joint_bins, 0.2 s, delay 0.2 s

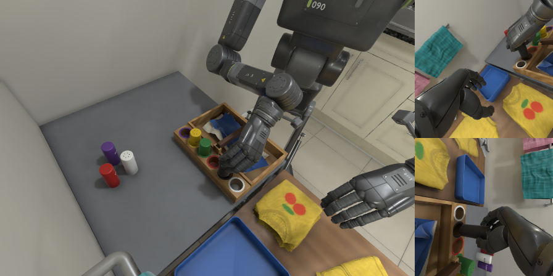R joints 28 9 -50 101 -19 -89 9, 485 -78 123, 26 -56 -78, 91 42 0, 30, tips 15 27 124, 21 72 125, 4 72 125, -12 66 121, -27 69 109. L joints 56 54 -63 101 73 -45 -4, 510 180 193, 12 -12 -98, -69 70 -17, 55, tips 15 -12 124, 21 -82 125, 4 -82 125, -13 -83 122, -27 -85 109. Torso joints 396. Base. Camera 810 -18 608, -58 -24 -78, -47 88 8

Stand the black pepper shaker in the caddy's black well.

128 128 128 128 128 128 128 40 128 128 128 128 128 128 128 128 128 128 128 128 128 128 128 128 128 128 128 128 128 128 147 128 128 128 128 128 128 128 128 128 128 128 128 128 128 128 128 128 128 128
